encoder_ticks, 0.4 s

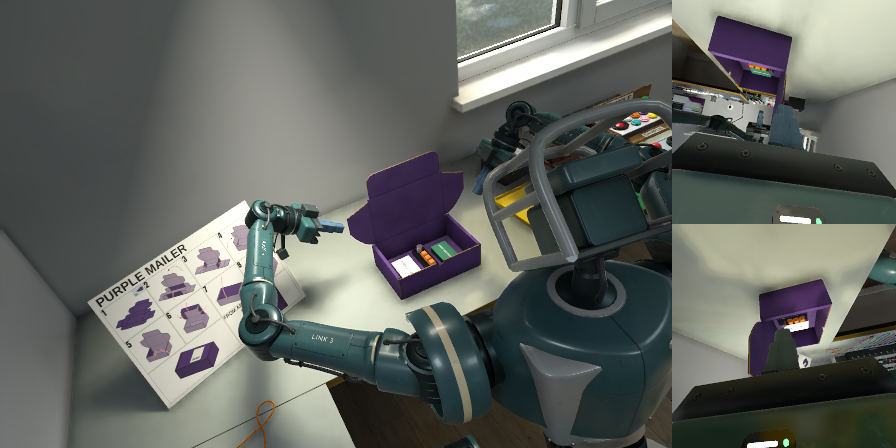R joints 90 31 -75 68 -64 87 -59, 553 -94 958, -10 58 -81, -99 -16 1, 0. L joints 86 59 -76 70 -44 80 -71, 550 284 973, 14 -81 -57, 99 17 0, 0. Torso joints 273. Base. Camera -367 358 1698, 79 -6 -61, -22 -96 -19
3074,2396,1200,2817,1317,3036,1372,0,3030,2720,1188,2844,1549,2955,1245,0,273,0,0,2048

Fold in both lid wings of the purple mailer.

3033,2314,1282,2534,1427,3083,1189,0,3030,2721,1188,2845,1549,2955,1245,0,273,0,0,2048
